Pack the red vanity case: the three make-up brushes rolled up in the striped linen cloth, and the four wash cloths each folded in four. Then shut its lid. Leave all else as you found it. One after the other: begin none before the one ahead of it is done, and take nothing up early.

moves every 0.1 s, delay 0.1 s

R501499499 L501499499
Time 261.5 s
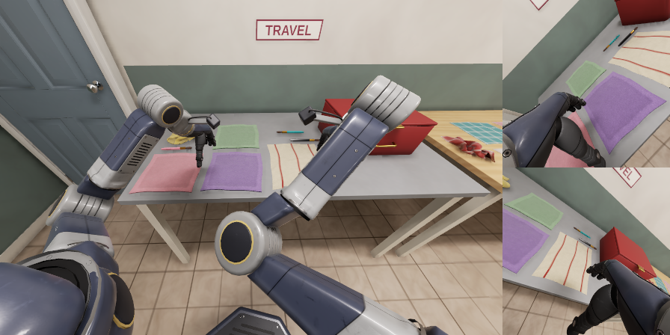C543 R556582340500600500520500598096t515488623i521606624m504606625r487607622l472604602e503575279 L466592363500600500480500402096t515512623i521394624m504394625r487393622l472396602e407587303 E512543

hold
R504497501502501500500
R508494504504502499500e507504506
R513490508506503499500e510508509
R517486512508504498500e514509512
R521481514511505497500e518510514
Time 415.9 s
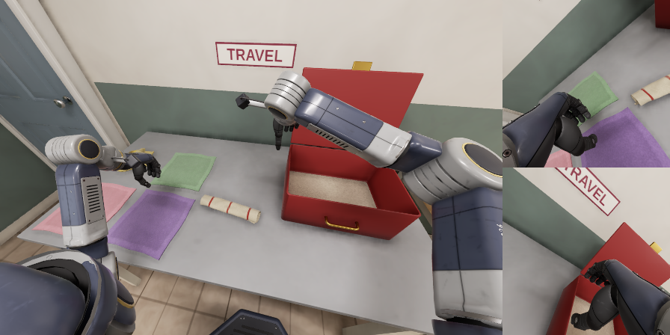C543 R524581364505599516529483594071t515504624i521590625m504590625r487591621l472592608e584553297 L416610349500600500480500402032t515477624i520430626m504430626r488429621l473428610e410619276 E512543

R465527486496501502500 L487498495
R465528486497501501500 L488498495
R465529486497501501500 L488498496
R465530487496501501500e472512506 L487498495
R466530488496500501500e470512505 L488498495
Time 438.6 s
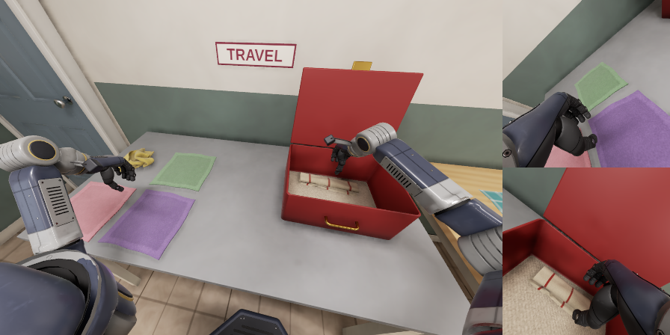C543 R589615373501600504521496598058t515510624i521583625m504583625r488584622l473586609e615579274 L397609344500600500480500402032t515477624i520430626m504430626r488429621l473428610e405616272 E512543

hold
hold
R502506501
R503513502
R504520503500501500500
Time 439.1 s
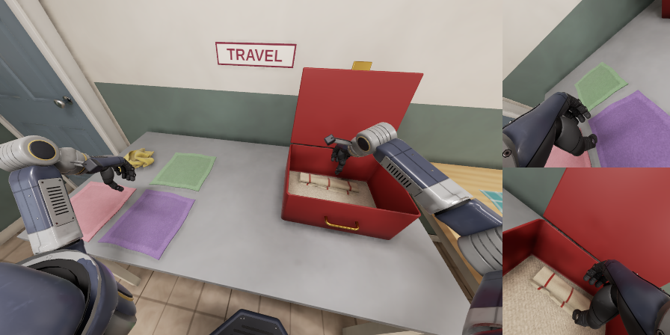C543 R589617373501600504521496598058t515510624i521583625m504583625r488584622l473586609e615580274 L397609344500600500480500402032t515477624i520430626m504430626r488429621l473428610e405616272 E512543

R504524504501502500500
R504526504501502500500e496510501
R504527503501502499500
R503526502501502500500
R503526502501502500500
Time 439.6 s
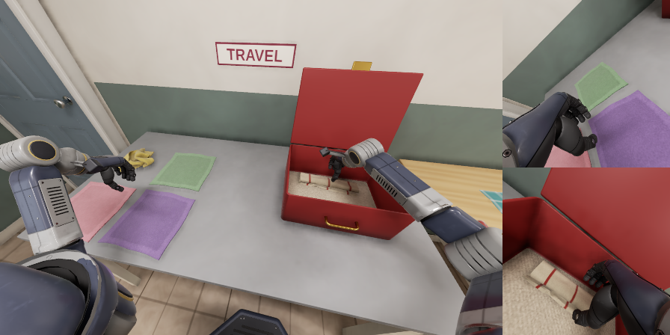C543 R591632376501600504525495597058t515510624i521583625m504583625r488584622l473586609e613587274 L397609344500600500480500402032t515477624i520430626m504430626r488429621l473428610e405616272 E512543

R502526502
R501526501501501500500
R501520500502501500500e497508500
R501513500
R502506499
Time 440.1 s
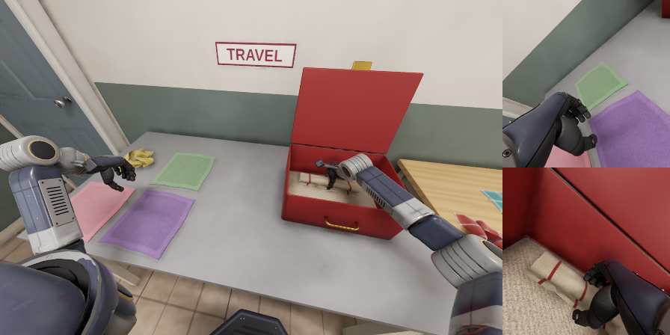C543 R592644377502600507527493596058t515510624i521583625m504583625r488584622l473586609e611592273 L397609344500600500480500402032t515477624i520430626m504430626r488429621l473428610e405616272 E512543

hold
hold
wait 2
R500501499
R500502499
R500503499
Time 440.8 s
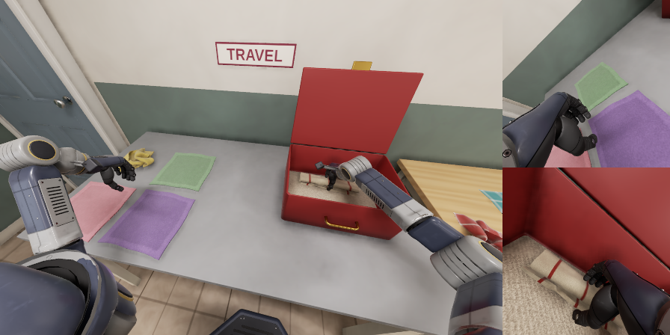C543 R592645377502600507527493596058t515510624i521583625m504583625r488584622l473586609e611593273 L397609344500600500480500402032t515477624i520430626m504430626r488429621l473428610e404616272 E512543

R500503499
R500502499
R500502499
R500503499500501499500
R500503499
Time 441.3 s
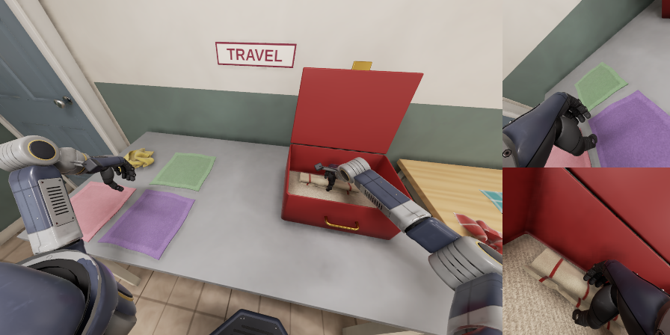C543 R592647377502600507527493596058t515510624i521583625m504583625r488584622l473586609e610594273 L397609344500600500480500402032t515477624i520430626m504430626r488429621l473428610e404616272 E512543

R500503499500500500500
hold
R501500499
hold
Rm500501500
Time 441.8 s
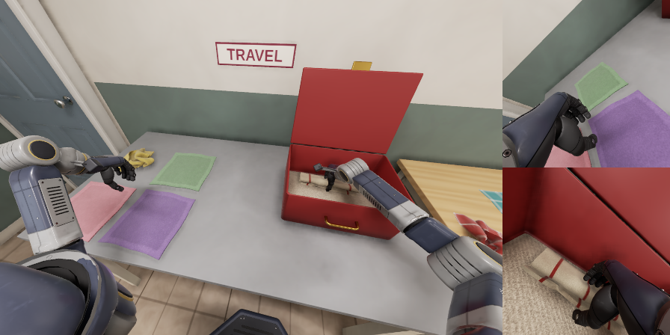C543 R592647377502600507527493596058t515510624i521583625m504583625r488584622l473586609e610594273 L397609344500600500480500402032t515477624i520430626m504430626r488429621l473428610e405616272 E512543

hold
hold
hold
R500500496
R500500494
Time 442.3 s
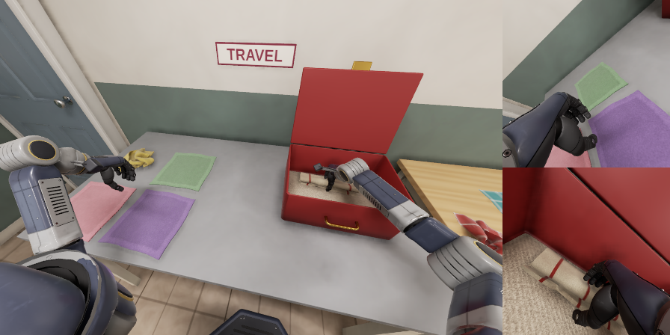C543 R592647377502600507527493596058t515510624i521583625m504584625r488584622l473586609e610594273 L397609344500600500480500402032t515477624i520430626m504430626r488429621l473428610e405616272 E512543

R499500493
R499499492499500501500
R499499492
R498499492499500500500
R498500492499500500500
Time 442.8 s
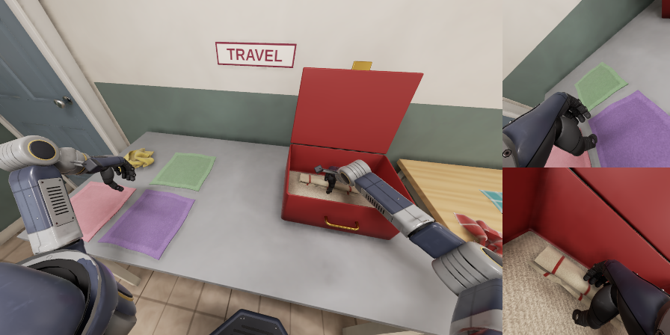C543 R591647373502600506527494596059t515510624i521583625m504584625r488584622l473586609e612595270 L397609344500600500480500402032t515477624i520430626m504430626r488429621l473428610e404616272 E512543

R498500491m500499500
R499500491
R499500491499500501500
R498500492
R498500492499500500500
